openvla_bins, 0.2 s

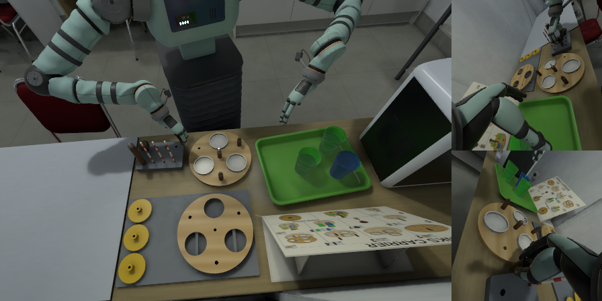R -169 -45 824, 4 53 85, 77 53 -36, 11, tips 13 27 104, 20 51 105, 5 51 105. L 216 -129 721, 4 52 85, 65 -66 37, 81, tips 13 10 103, 18 -89 104, 3 -89 105. Base. Camera 756, -4 -53 -85

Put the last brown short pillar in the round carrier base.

158 127 126 128 128 127 0 128 129 128 128 127 127 128 127 128 128 128 128 128 128 128 255 128 128 128 128 128 128 128 128 128 128 128 128
